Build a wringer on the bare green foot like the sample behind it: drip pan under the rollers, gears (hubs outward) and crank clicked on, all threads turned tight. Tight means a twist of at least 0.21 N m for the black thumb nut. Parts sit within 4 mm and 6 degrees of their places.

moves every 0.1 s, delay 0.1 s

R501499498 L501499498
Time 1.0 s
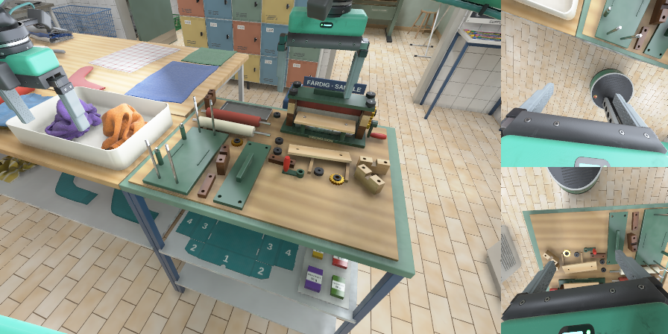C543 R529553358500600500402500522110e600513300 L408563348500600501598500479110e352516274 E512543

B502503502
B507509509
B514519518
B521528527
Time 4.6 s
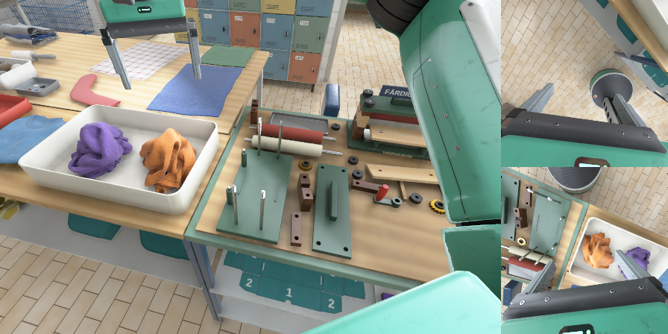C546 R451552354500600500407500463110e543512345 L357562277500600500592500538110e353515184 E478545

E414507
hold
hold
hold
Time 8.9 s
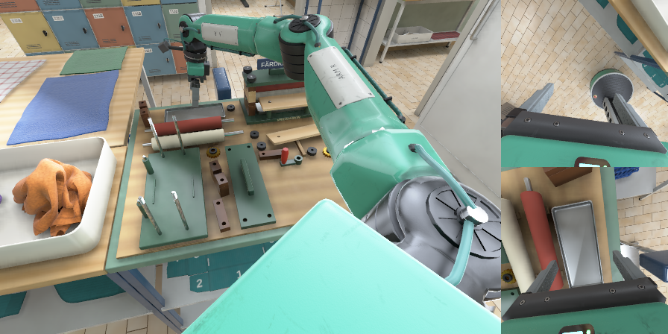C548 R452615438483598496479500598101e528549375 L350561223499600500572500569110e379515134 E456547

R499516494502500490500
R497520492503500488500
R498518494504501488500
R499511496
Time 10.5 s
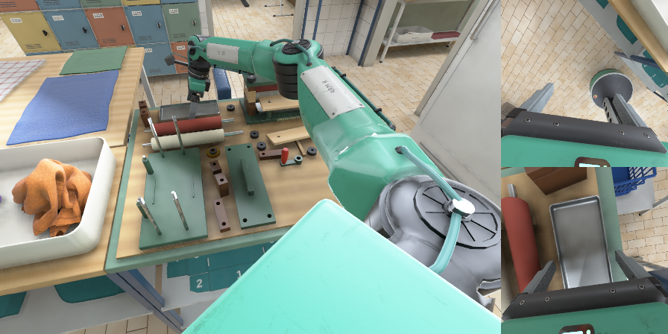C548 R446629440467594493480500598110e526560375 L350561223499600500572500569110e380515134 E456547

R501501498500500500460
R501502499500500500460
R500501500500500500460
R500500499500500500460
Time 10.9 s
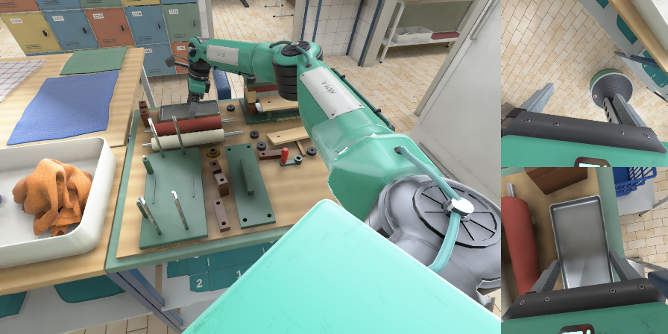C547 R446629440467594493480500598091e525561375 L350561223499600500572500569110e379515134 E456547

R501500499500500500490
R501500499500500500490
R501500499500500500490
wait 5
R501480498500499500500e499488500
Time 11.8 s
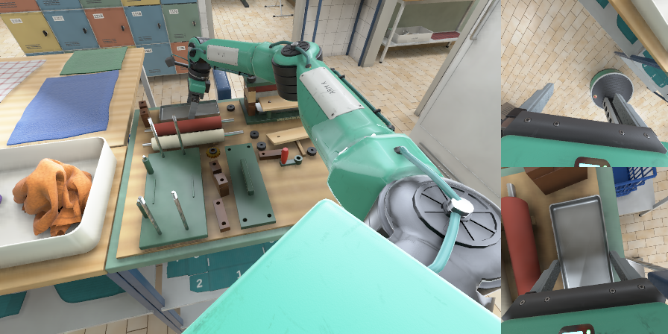C547 R446629440467594493480500598091e525561375 L350561223499600500572500569110e379515135 E456547

R501459494500498500500
R501441484500493500500
R502439470500486500500
R502440459500481501500
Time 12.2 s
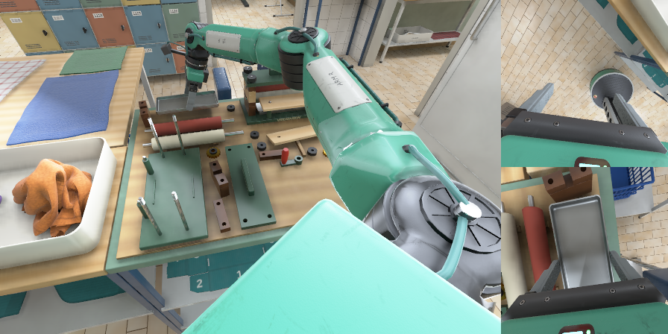C548 R446617437468594492476500597091e529553375 L350561223499600500572500569110e380515134 E456547

R502445452500477501500
R503448449500475500500
R503450447500474500500e511477497
R503457444499473500500e509479496
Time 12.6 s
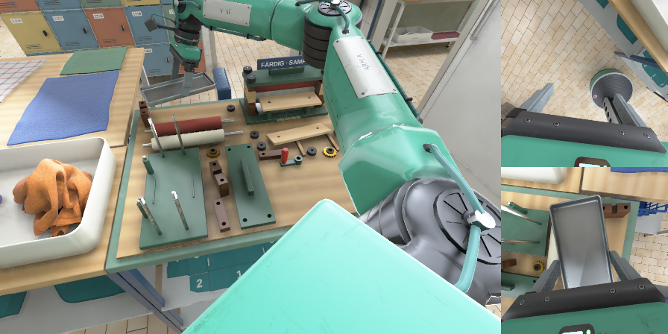C548 R446594419471594483447499585091e539542375 L350561223499600500572500569110e379515134 E456547

R504467438499470500500
R505480433499467500500
R505492430500465500500
R505498428499464500500
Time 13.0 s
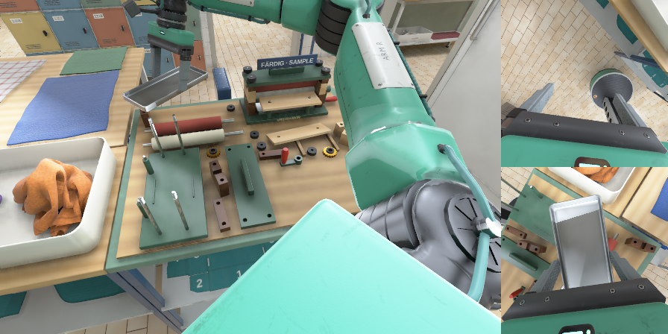C547 R447580395480594472417499556091e544536374 L350561223499600500572500569110e379515135 E456547

R505500428499464500500e494499500
R506502429499465500500e489498500
R506506432500466500500e486499500
R505521447499473500500e486506501
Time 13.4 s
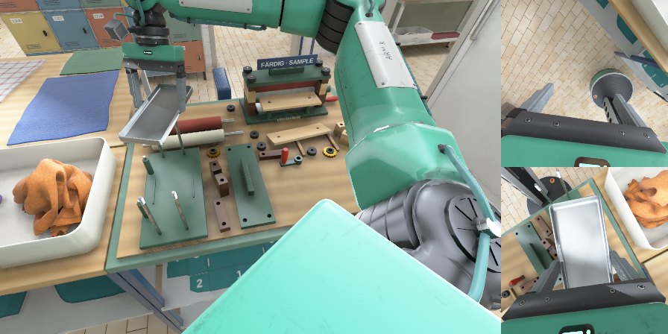C548 R449581370494594467401500515091e543535374 L350561223499600500572500569110e379515135 E456547

R503536465499483500500
R502547483499491500500
R501550495
R502551499e495521503
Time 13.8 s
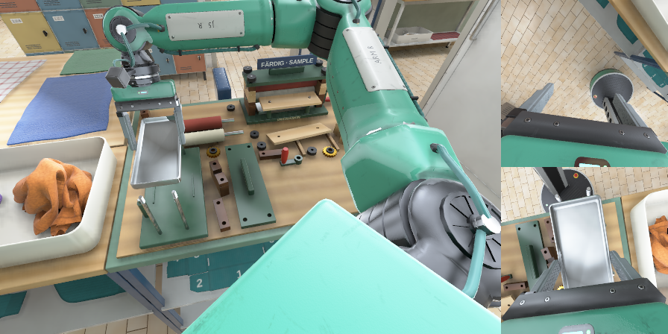C547 R450594350506594467402500481091e539539375 L350561223500600500572500569110e380515135 E456547

R502549499e497521503
R501547499e494520502
R501541500e493517501
R501525500e496513501
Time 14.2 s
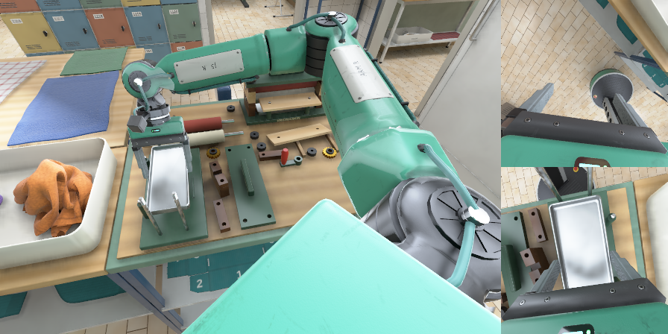C547 R450615350506594466402500481091e538549376 L350561223499600500572500569110e379515135 E456547

Re497504500
hold
hold
R501498500
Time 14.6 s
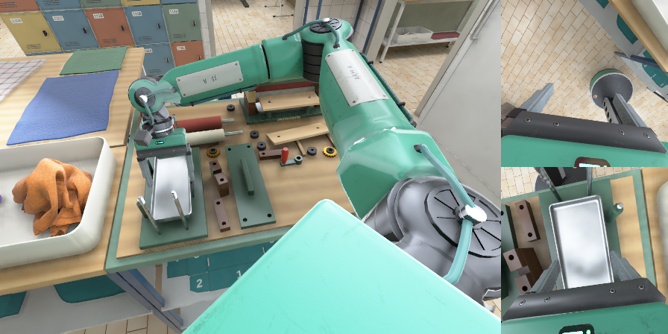C548 R450621350506594466402500481091e537550376 L350561223500600500572500569110e379515135 E456547

R501501500
R501503501
R501504501
R501504501
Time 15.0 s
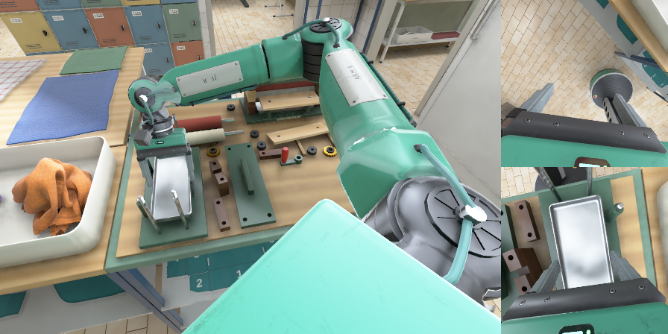C547 R450622350506594466402500481091e537551376 L350560223499600500572500569110e380514135 E456547

R501504500
R501504500
R501504499
R501504499
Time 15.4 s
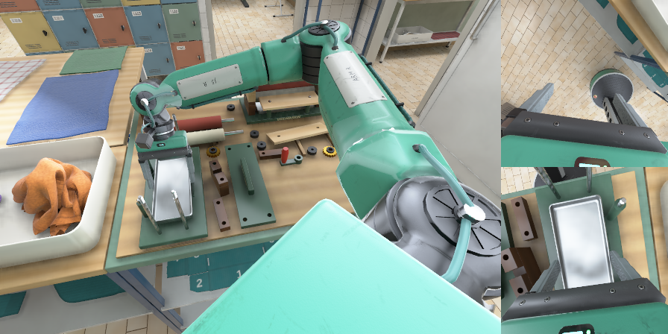C547 R450624350506594466402500481091e537552376 L350561223499600500572500569110e380514135 E456547

hold
R501499500
hold
hold
hold
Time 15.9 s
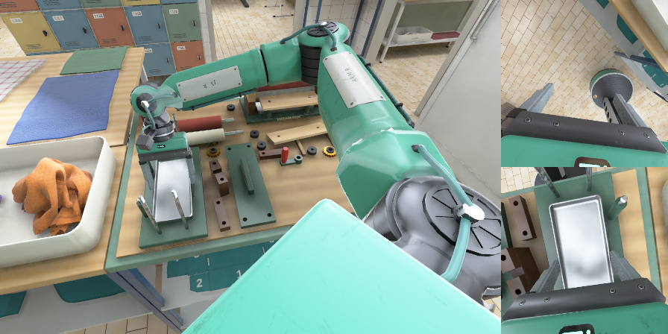C547 R450625350507594466402500481091e536552376 L350561223499600500572500569110e380514135 E456547

hold
hold
R501499499500500500510
hold
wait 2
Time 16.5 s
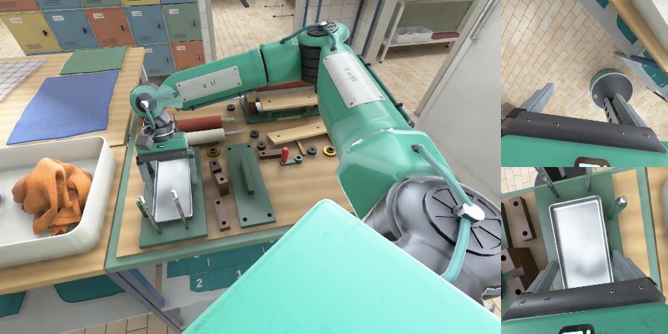C547 R450625350507594466402500481101e536552376 L350561223499600500572500569110e380514135 E456547

R502496500
R501480501500501500500
R500462502500504500500
R494449510499515500500
R488447519497527500500e508480498
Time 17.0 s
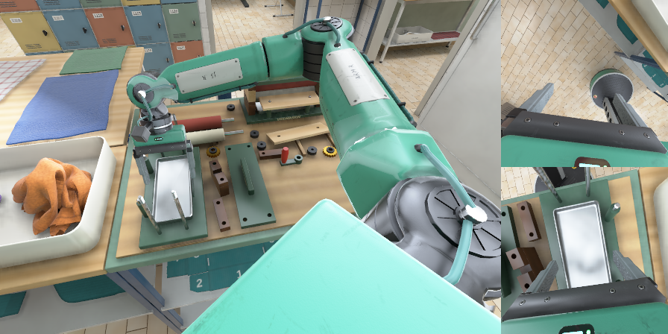C548 R449617351506594466401500483101e537549376 L350561223499600500572500569110e380514135 E456547

R483454526495536500500e508482498
R480464529495541501460
R479476531495542502460
R479484532496543503460
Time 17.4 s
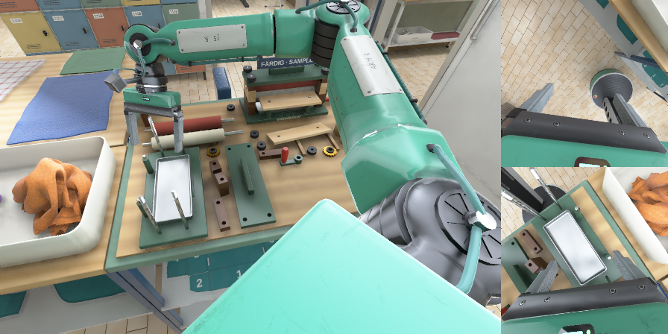C547 R442599360489592463405500530096e541542376 L350561223499600500572500569110e380514135 E456547

R480490533496543503470e508496499
R480493533497543504500e506494499
R480493534497543505500e504494499
R480494534498543505500e502490498
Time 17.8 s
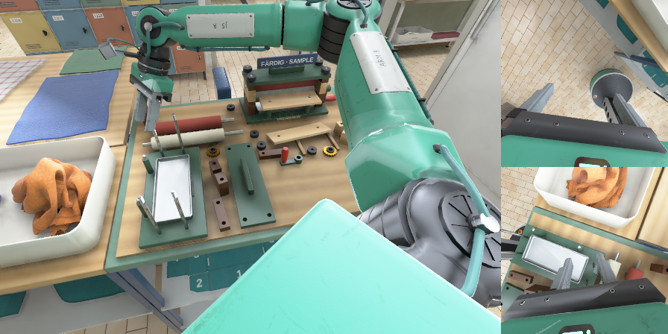C548 R434594374464589472440500580044e545540375 L350560223499600500572500569110e379514135 E456547

R481498536499543505500
R482502536500543505500
R483507536500543505500
R483511536501542505500
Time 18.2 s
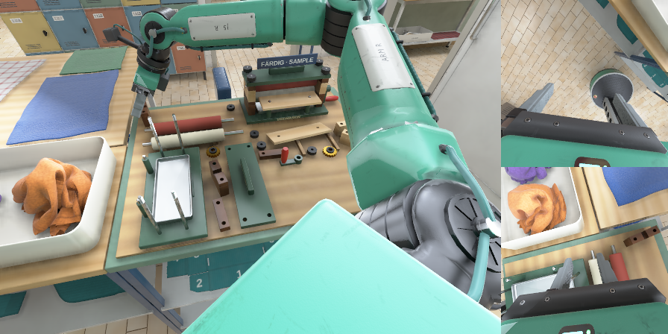C547 R425593389449586498497500600044e545536374 L350560223499600500572500569110e379514135 E456547

R484517536502542505500
R485524536503543505500
R487530536504544504500e452496494
R488533535505543503500
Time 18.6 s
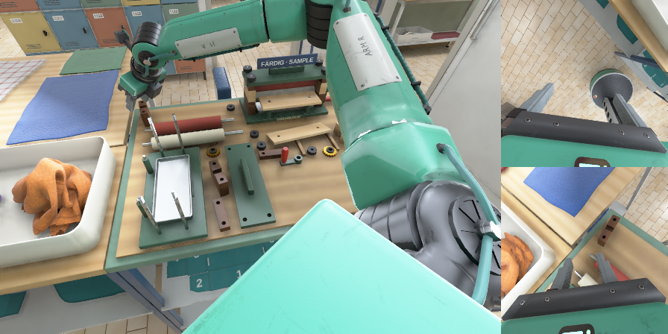C547 R419599403450583527548501588044e534532373 L350560223499600500572500569110e379514135 E456547

R490532532505539502500
R492529527504534502500
R497517515503521501500
R500506505
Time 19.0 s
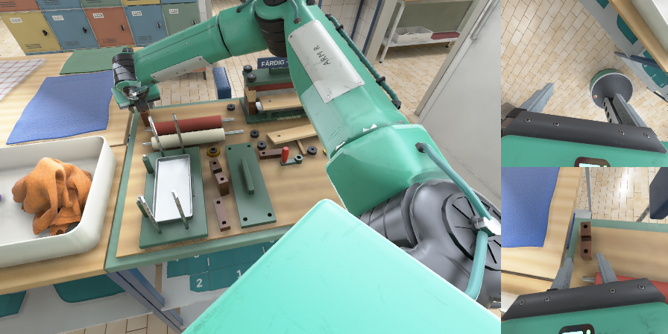C547 R414612418473578557591500542044e514536370 L350560223499600500572500569110e380514135 E456547

hold
hold
hold
hold
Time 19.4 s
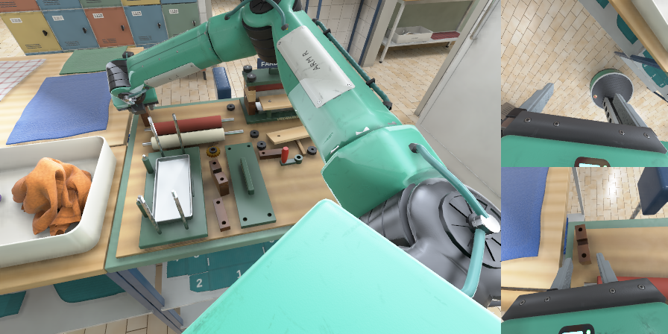C547 R414614420478577560593499536044e511537370 L350560223499600500572500569110e380514135 E456547

R501501500
R502501500
hold
hold
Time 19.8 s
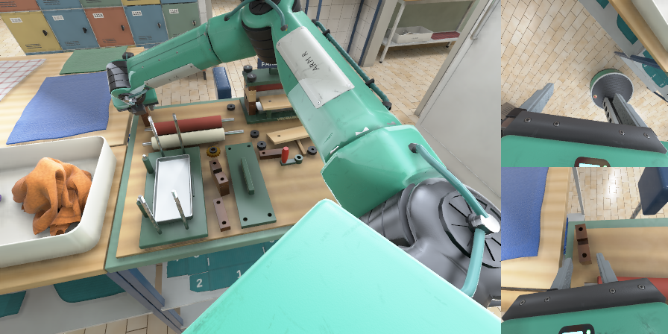C547 R414614420478577560593499536044e511537370 L350560223500600500572500569110e380514135 E456547

R501499500
hold
R499505505
R496516513
R494523518
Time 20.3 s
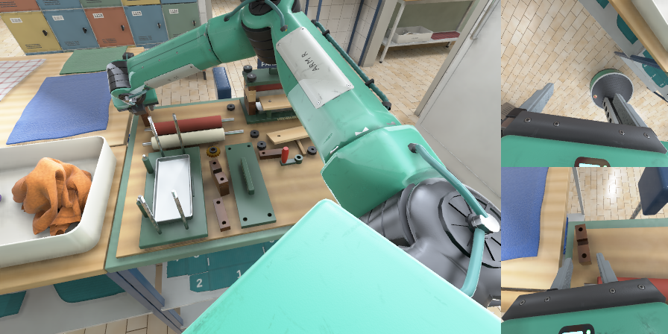C547 R413615421478577560593499536044e510538370 L350560223499600500572500569110e380514135 E456547

R493523519e483519496
R496515513
hold
hold
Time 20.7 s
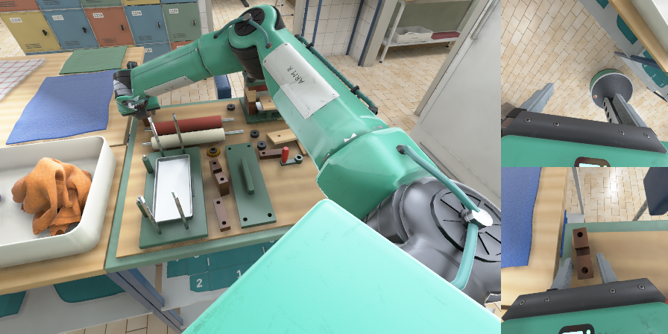C548 R411624427478577560593499536044e505545369 L350560223500600500572500569110e380514134 E456547

R502498500
R501500500500500500460
R501500500500500500460
R501499500500500501466
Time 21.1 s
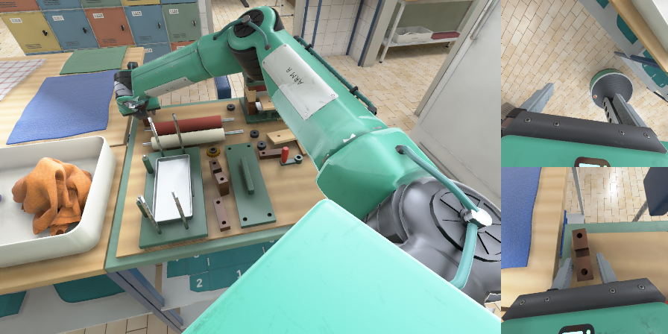C547 R411624428478577560593499536034e504545369 L350560223499600500572500569110e380514135 E456547

hold
R502499500500500500500
hold
hold
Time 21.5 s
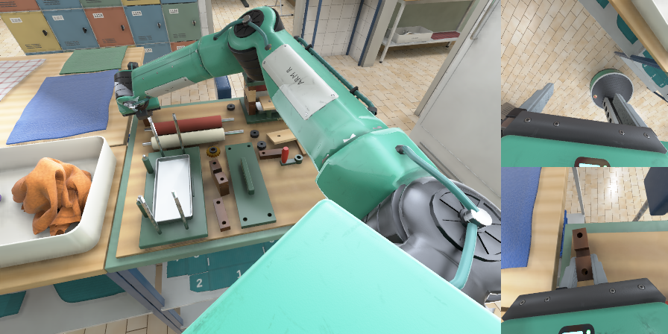C548 R411624428478577560593499536023e505545369 L350560223499600500572500569110e380514135 E456547

hold
hold
R501498499
R502497499
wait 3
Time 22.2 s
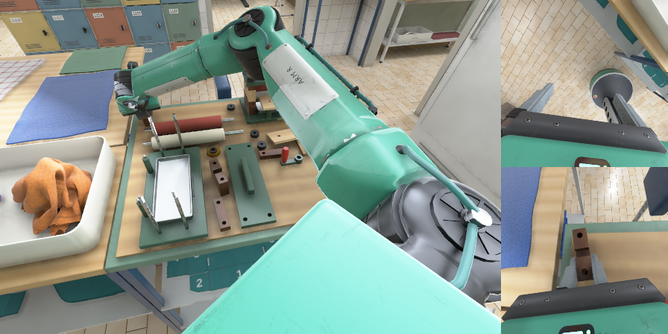C547 R411624428478577560593499536023e505545369 L350560223500600500572500569110e380514135 E456547

R504480497500497500500
R508460492500492500500
R518448479500480501500
R528452464500469500500
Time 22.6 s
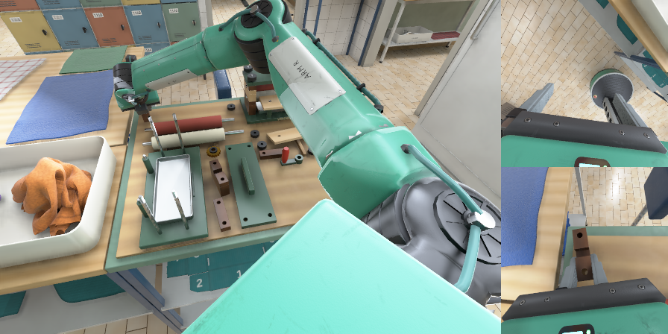C548 R412617426475577559591499540023e510540370 L350560223500600500572500569110e380514134 E456547

R535454457500462500500e576476508
R536455454500460500500e575483503
R536457453499459500500e571493499
R537458452499459500500
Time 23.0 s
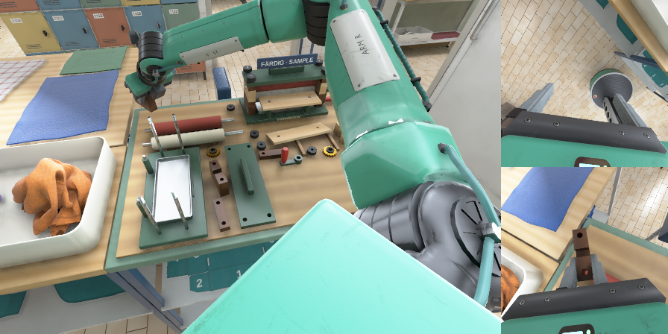C547 R424598410450577540562499579023e539530373 L350560223499600500572500569110e379515135 E456547

R538458452499459500500
R538462452500459500500
R535482456500463501500
R528503465499470501500
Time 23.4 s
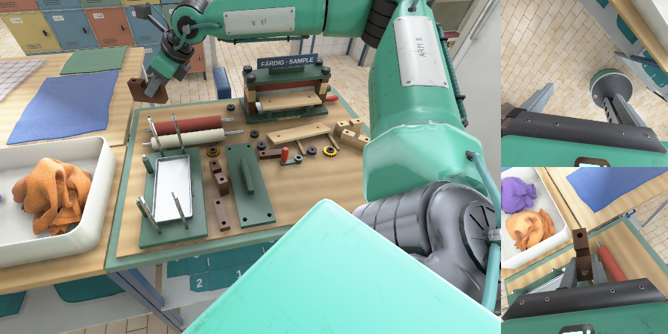C547 R438581390437577506509499600023e565533371 L350560223499600500572500569110e379514135 E456547

R517509480499482500500
hold
hold
hold
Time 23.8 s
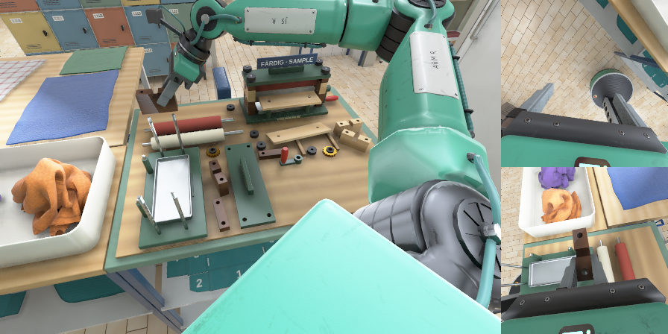C548 R446582381437577488481500598023e572539370 L349560223499600500572500569110e379514135 E456547

hold
hold
R501500499
R500502498
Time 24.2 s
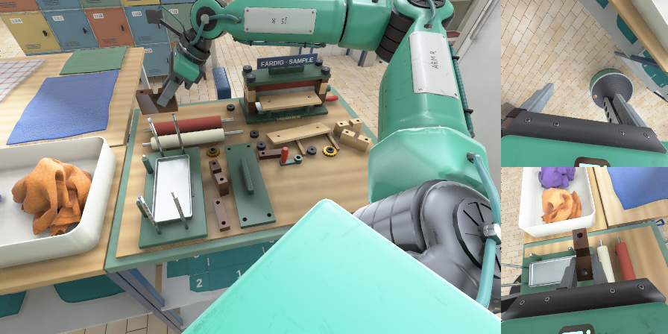C547 R446582381437577488481500598023e572539370 L350560223499600500572500569110e379514135 E456547

R499504498e495498501
R499504498e495498501
R500503498501500500500e496499501
R501504498e497501501
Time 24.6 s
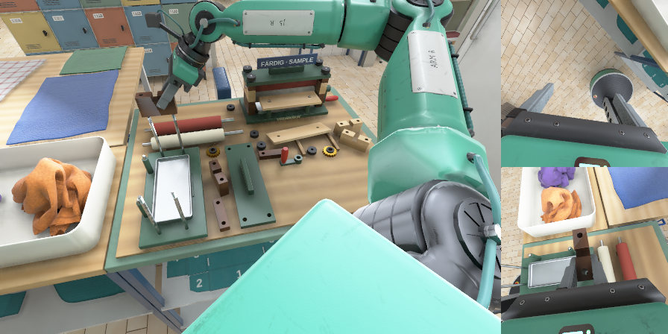C547 R445584381437577488481500598023e571538370 L350560223499600500572500569110e379514135 E456547

R501504499e498501501
R501505500
R501504500
R501504499
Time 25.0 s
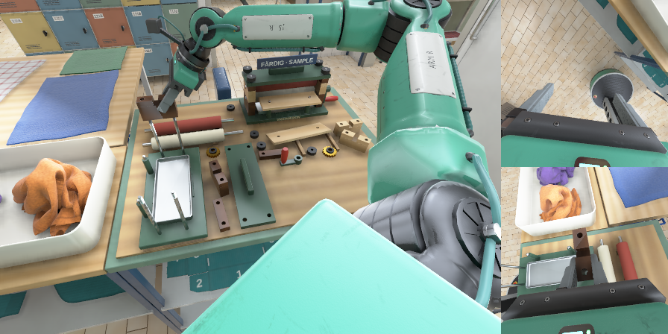C547 R445586381437577488481499598023e571539370 L350561223499600500572500569110e379514135 E456547

R501504499
R501504499
R501504499
R501504499
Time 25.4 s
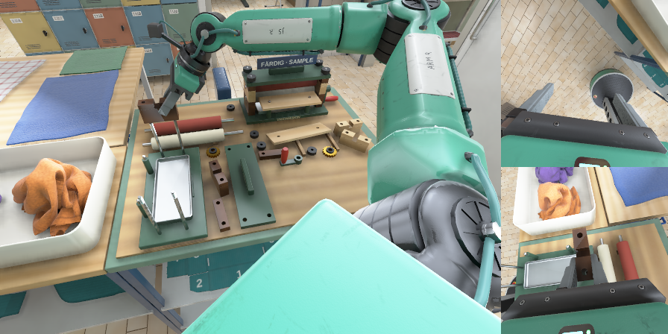C547 R445589381437577488481499598023e571540370 L350561223499600500572500569110e379514135 E456547

R501504499
R501504499
R501503499
hold
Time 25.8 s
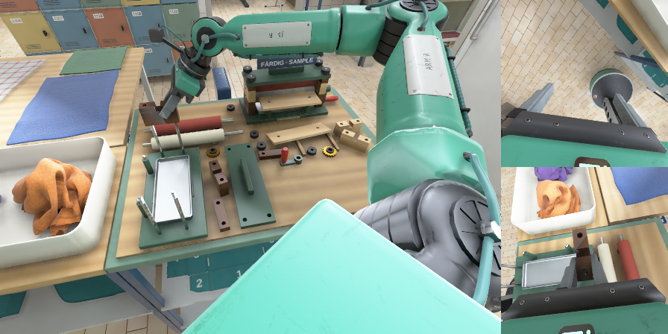C547 R445591381438577488481499598023e571541371 L350561223499600500572500569110e379514135 E456547

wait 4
R501498498
hold
hold
hold
R501514498
R501530498
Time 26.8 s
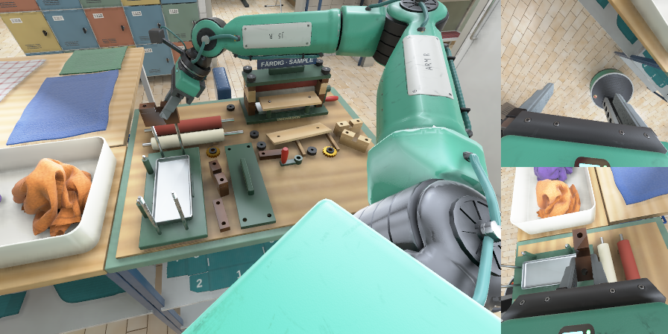C548 R445591380437577488481499598023e571541370 L350561223499600500572500569110e379514135 E456547

R501543498499500500500e493513504
R501546498e491512504
R501546498
R501543498
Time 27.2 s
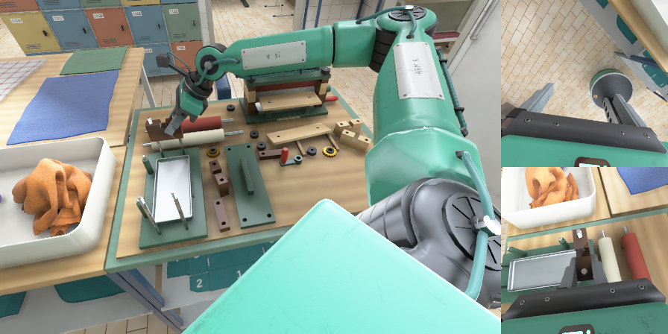C548 R445606381437577488481500598023e569545372 L350561223499600500572500569110e379514134 E456547

R501531498
R501520498
R501509498
R501503498500500500510
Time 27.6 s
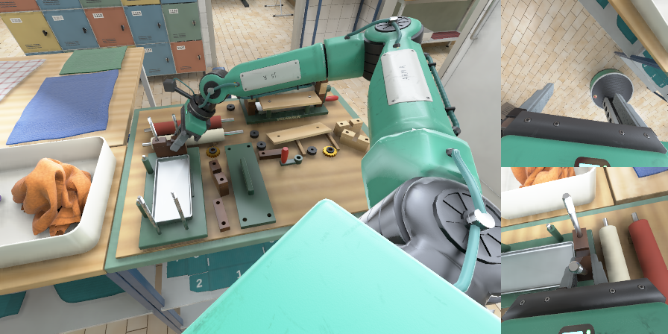C548 R445619380437577488481500598023e567550373 L350560223499600500572500569110e379514134 E456547

hold
hold
hold
R501497500
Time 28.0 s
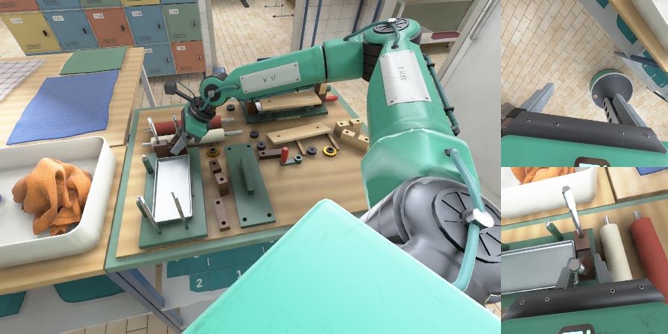C547 R445620380437577488481500598033e567550373 L350560223499600500572500569110e379514135 E456547

R501483500
R501465499
R501449499e503482497
R501441498501500497500e500476497
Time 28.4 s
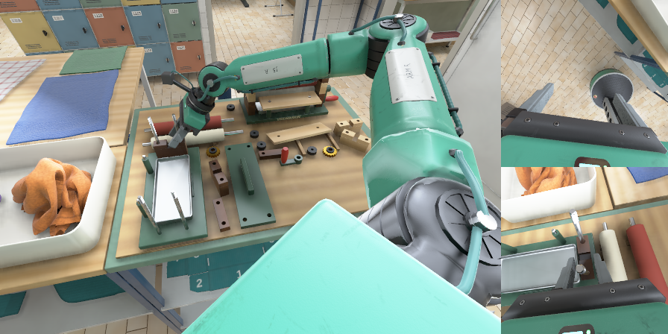C548 R445611380437577488481500598033e569548372 L350560223499600500572500569110e379514135 E456547

R503440496503500489500e490466497
R505445492504500479500
R507454489506500470500
R509465488507500464500
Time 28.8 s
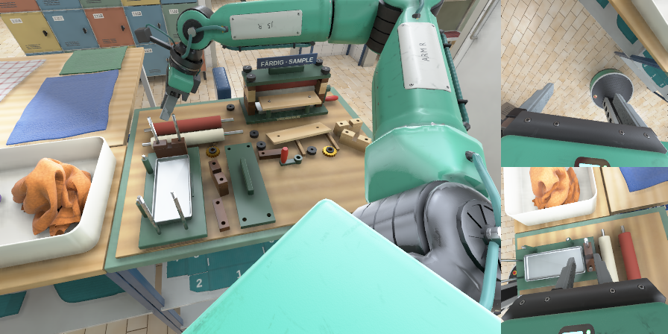C547 R446588379454588491481500598033e565535371 L350560223499600500572500569110e379514135 E456547

R510474488507500464500
R509480490506500469500
R506488494504500481500
hold
